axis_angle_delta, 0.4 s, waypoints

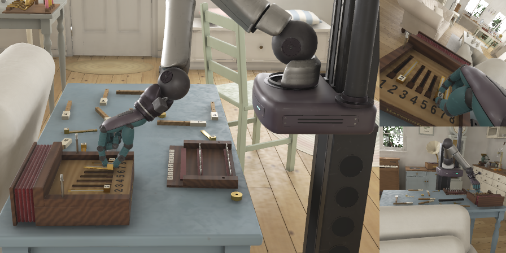R 518 186 860, 17 16 -97, 99 0 17, 1, tips 15 36 123, 16 60 125, 7 45 63, -10 42 56, -22 41 51. Base. Camera 397 1419 1431, -5 -93 -36, -100 4 2

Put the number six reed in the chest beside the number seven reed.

position: 0.0 -0.2 -0.2; rotation: 0.01 -0.96 -0.27 1.8; gripper: 0.0; thumb: 0.2 1.0 -0.3; index: 0.1 -1.1 -0.4; middle: 0.0 0.0 0.0; ring: -0.1 0.0 0.1; little: 0.0 0.0 0.0
